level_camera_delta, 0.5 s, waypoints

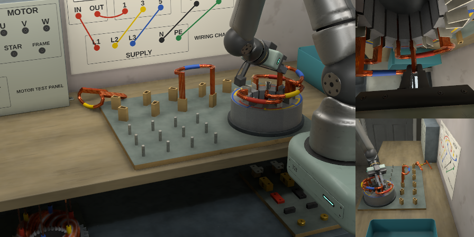R 280 581 1579, 60 56 58, -70 0 72, 10. Base. Camera 1532, -1 42 91, 100 2 0

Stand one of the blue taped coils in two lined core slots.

R500509499499501500510
